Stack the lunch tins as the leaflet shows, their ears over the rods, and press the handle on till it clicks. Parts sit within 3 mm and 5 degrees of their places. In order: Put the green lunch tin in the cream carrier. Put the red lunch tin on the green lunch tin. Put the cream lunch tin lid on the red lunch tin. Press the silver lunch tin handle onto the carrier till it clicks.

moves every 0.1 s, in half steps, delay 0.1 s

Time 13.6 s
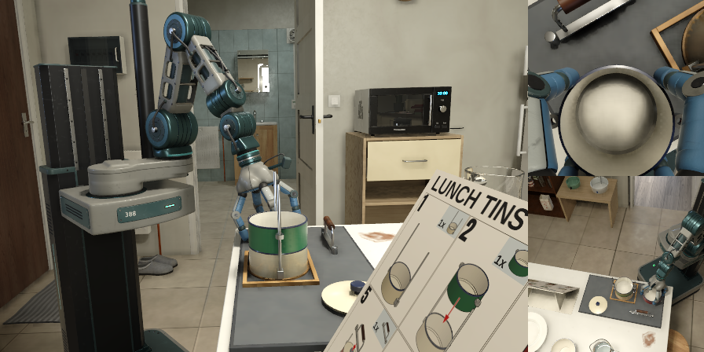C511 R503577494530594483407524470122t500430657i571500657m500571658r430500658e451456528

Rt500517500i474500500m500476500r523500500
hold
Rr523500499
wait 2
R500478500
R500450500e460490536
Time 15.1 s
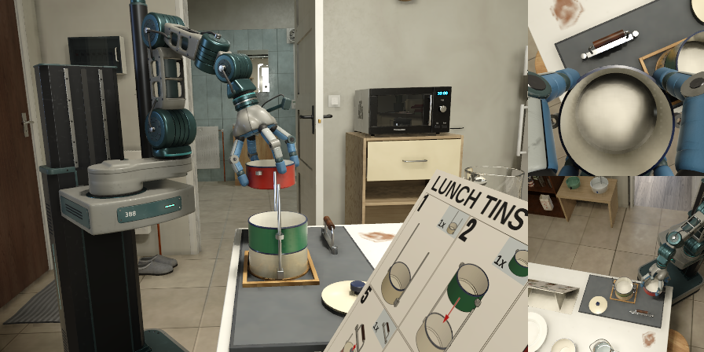C511 R503539492531594488412523459120t500431658i570500658m500570658r431500658e432452544

R503430453500482500500
R503446440500484500500
R502458422500484500500
R504466408502482499500
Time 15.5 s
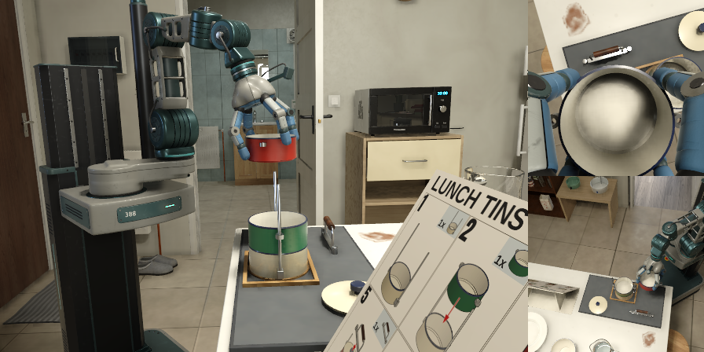C511 R503524483532594491418523448120t500431658i570500658m500570658r431500658e434452540

R505468401502480499500
R506468398500480500500
R504472403499480498500
R502480413501482497500
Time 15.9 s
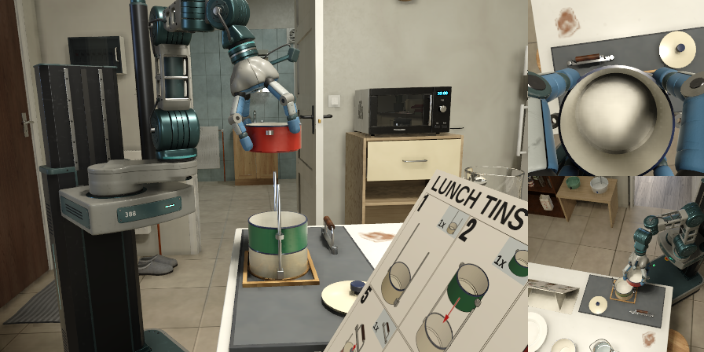C511 R504517463532595496426522436120t500431658i570500658m500570658r431500658e442452521

R502494431501486497500
R502512452501490497500
R501538477
R501562493
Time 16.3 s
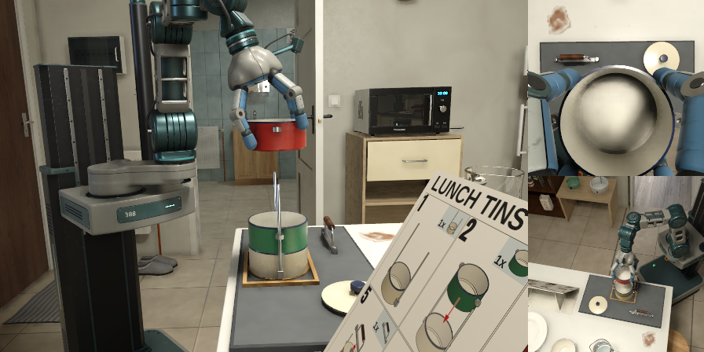C511 R505515448533594500434523429120t500431658i570500658m500570658r431500658e446454503

R501578502
R499580503
R496564502
R496544502
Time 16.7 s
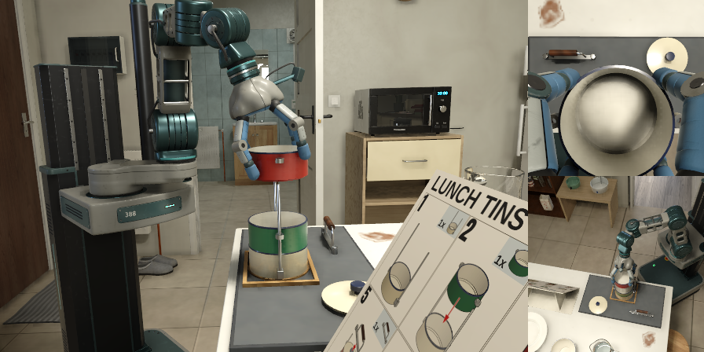C511 R505531447534594501435524428120t500431658i570500658m500570658r431500658e447455504

R498522501
R500508500498500501500
hold
hold
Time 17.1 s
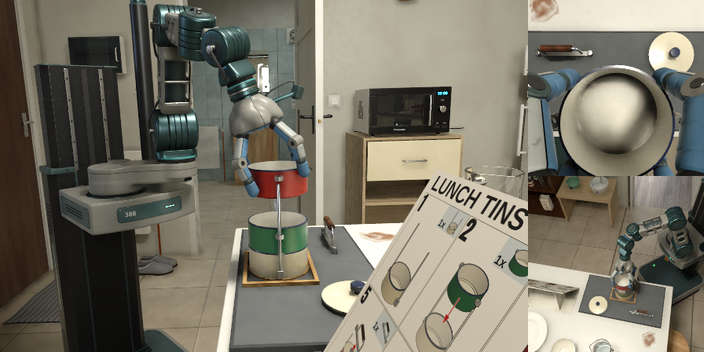C511 R505537447534594500435524428120t500431658i570500658m500570658r431500658e448455504

hold
hold
R499502503
R499506503
R500510500i476501499m501476499r523501499
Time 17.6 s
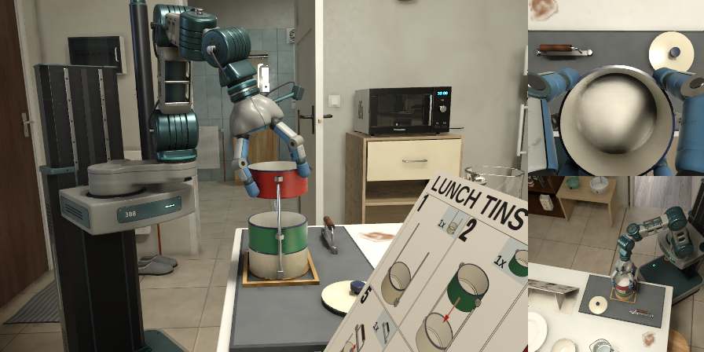C511 R505537447534594500435523428120t500431658i570500658m500570658r431500658e448455504

R499512498i476501499m501476499r523501499
R499512498i476501499m501476499r523501499
R500510500i476501500m501476500r523501500e504508503
R500506500i476501500m501476500r523501500
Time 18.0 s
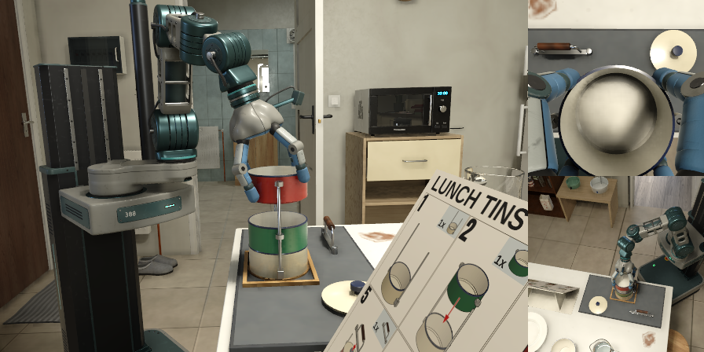C511 R505540447534594500435523428120t500431658i570500658m500570658r431500658e448456504

Ri476501499m501476499r523501499
Ri476501499m501476499r523501499
Ri476501499m501476499r523501499
R498500501i476501499m501476499r523501499
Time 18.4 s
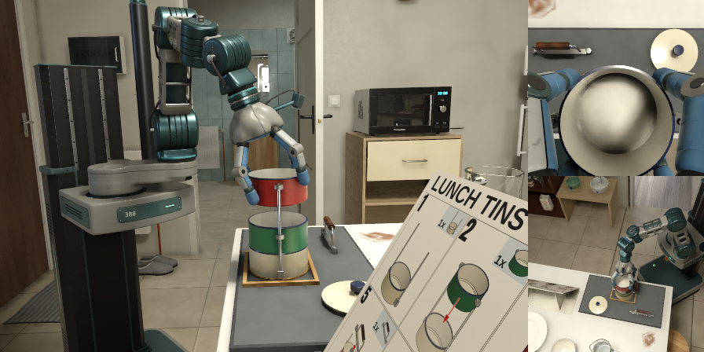C511 R505541447534594500434523428120t500431658i570500658m500570658r430500658e449457504

R498516501i476501499m501476499r523501499
R500532500i476502499m501476499r523502499
R500540500i476502499m501476499r523502499
R500538500i476502499m501476499r523502499
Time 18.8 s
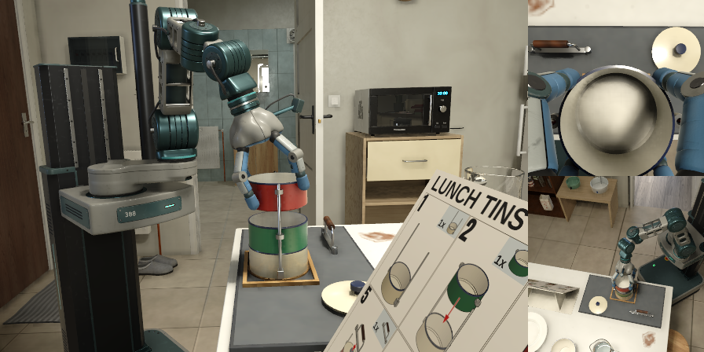C511 R505544447534594500435523428120t500431658i570500658m500570658r430500658e449457504

R500530500i476502499m501476499r523502499
R500524500t500511500i482501500m501482500r517501500
Rt500504500i494500500m500494500r506500500
R498502501t500499500i501500500m500501500r499500500
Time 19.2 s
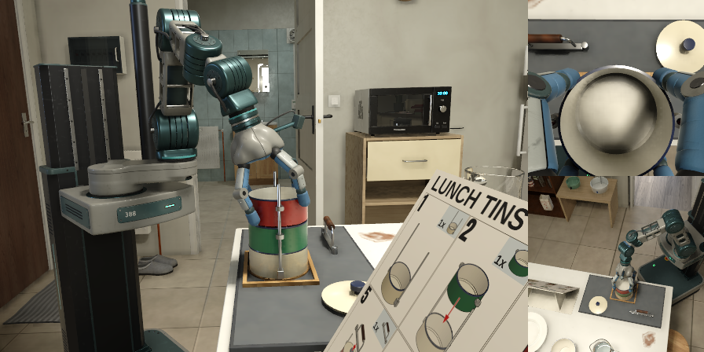C511 R505551447534594500435523428120t500431658i570500658m500570658r430500658e451459502

Rt500497500i503500500m500503500r497500500
Rt500495500i505500500m500505500r495500500
Rt500493500i505500500m500507500r493500500
Ri505500500m500505500r496500500
Rt500497500i502500500m500501500
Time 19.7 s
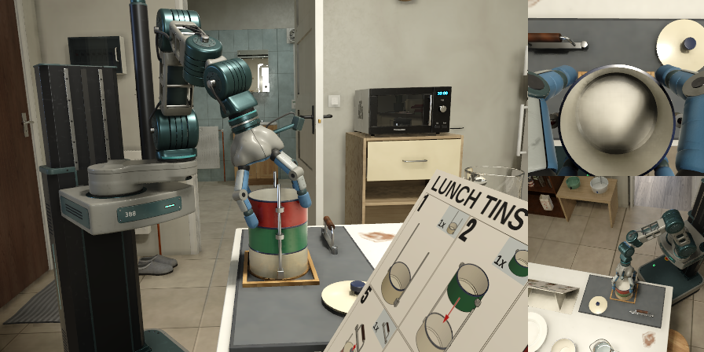C511 R505552447534594500434523428131t500426657i575500657m500575658r425500658e451459502

hold
Rt500501500
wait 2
R500474500
R500446500
R502420499
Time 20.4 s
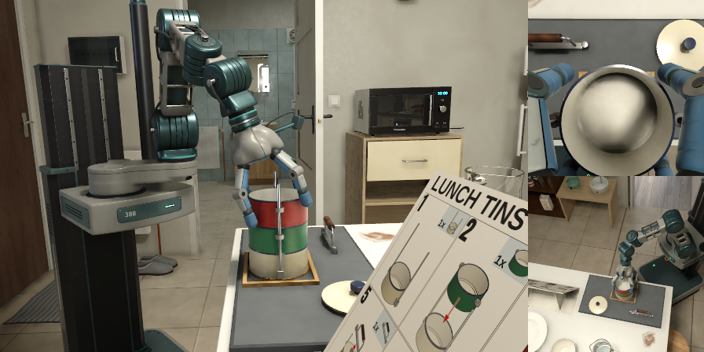C511 R505550447534594500434523428134t500423657i577500658m500576658r424500658e450458502

R502406499500502500500t500506500i494500500m500495500r505500500
R505410493501506497500t500512500i488500500m500489500r511500500
R512424485502508495500t500512500i488500500r511500500
R526452468503510492500t500512500i488500500m500489500r511500500
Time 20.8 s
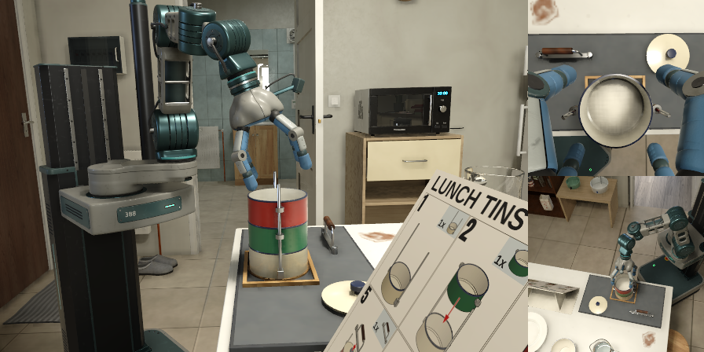C511 R506531447534594499433523429125t500429657i572500658m500573658r427500658e448455506

R539478453502512490500t500512500i488500500m500489500r511500500
R553506437502514490500t500512500i488500500m500489500r511500500
R562522425502516490500t500512500i488500500m500489500r511500500
R567530420503518492500t500512500i488500500m500489500r512500500
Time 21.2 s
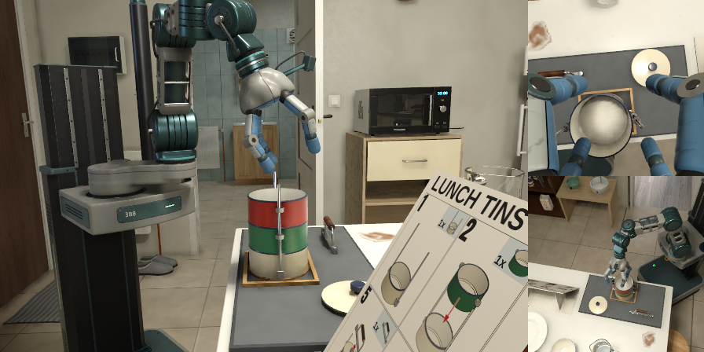C511 R514525438539592496429528436097t500444658i558500658m500559658r441500658e450457497

R566532423502518495500t500512500i488500500m500488500r512500500e543544426
R561534427502518499500t500512500i488500500m500488500r512500500
R556538435502516504500t500510500i488500500m500487500r513500500
R546548445503516505500t500505500i494500500m500488500r512500500
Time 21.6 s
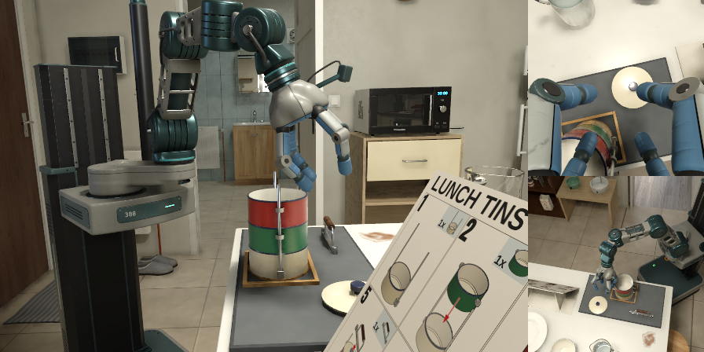C511 R528532421541591494422531446069t500459658i545500658m500547658r454500658e459466480

R537562458504514507500t500503500i494500500m500494500r506500500
R526580473504516512500t500502499i497500499m500497499r503500499
R520594478504518516500t500507498i490500497m500492497r508500497
R515600485503518519500t500501500i498500500m500498500r502500500
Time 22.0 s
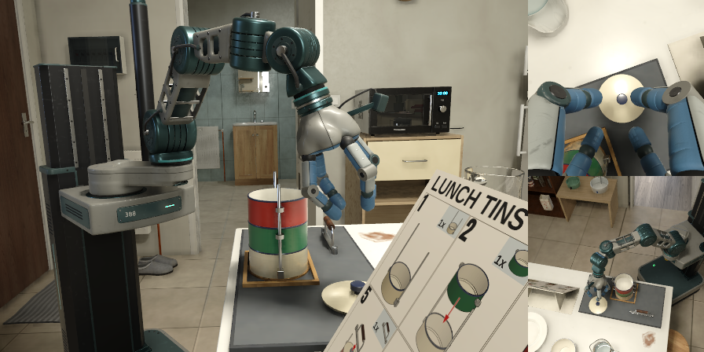C511 R535545412534594493414527457053t500465657i537500658m500537658r464500658e467476470

R509600491502518521500
R504584498501516520500t500497501m500502501
R503564501500510513500e529544503
R500534500499506507500r499500500
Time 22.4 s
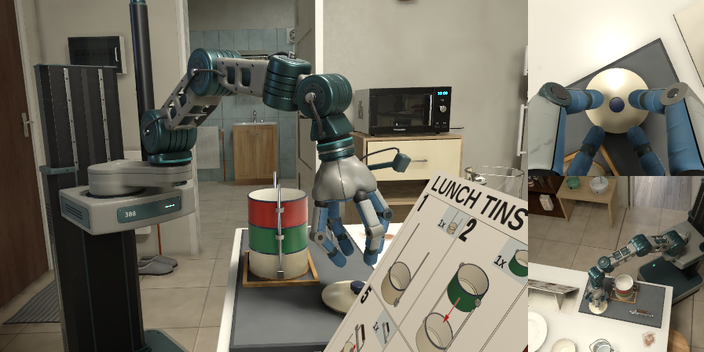C511 R537565410519598493406516469049t500466657i534500657m500534658r466500658e477487466

hold
R500500500
hold
R500504500
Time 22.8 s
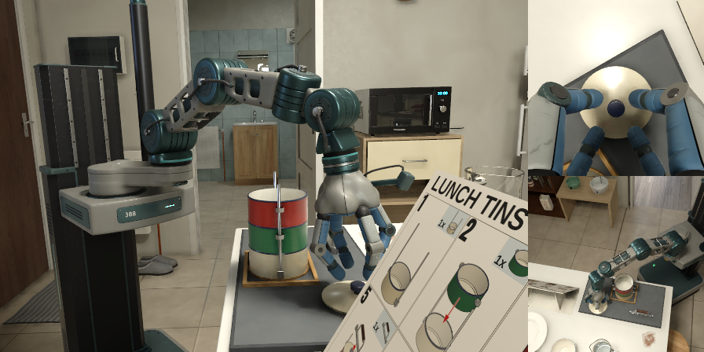C511 R537570410515598492405513471050t500465657i534500657m500534657r465500658e479491466

R497518499
R497532499t500506500i494500500m500494500r506500500
R500538500t500512500i488500500m500488500r512500500
R500532500t500512500i488500500m500488500r512500500
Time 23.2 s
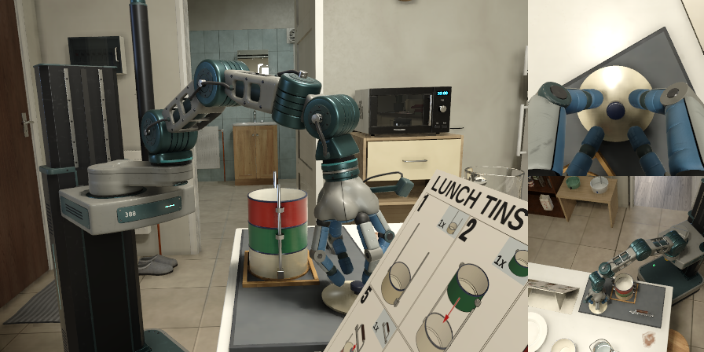C511 R537573410515598492405512471049t500466657i534500658m500534657r466500658e479492466

R500518500t500512500i488500500m500488500r513500500
Rt500502499i496500498m500496498r504500498
Rt500505497i492500496m500492496r508500496
Rt500508495i487500493m500488493r512500493
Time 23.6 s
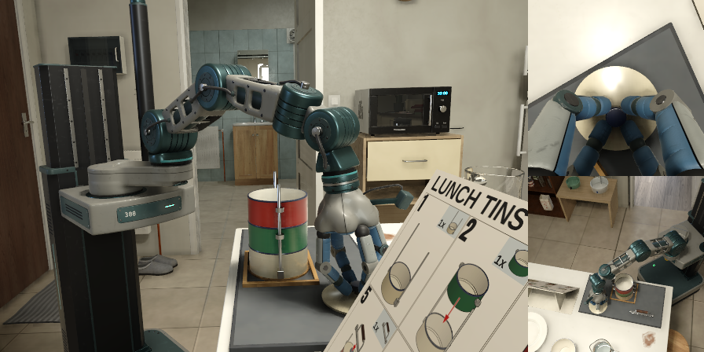C511 R537577410515598492405512471024t500479658i522500658m500521658r479500658e480494466

Ri488500494m500489495r511500495
Rt500507497i489500495m500491496r509500496
Rm500491496r509500496
Ri489500495r510500496
Rm500490496
R498496501t500507497i488500495
R498476501
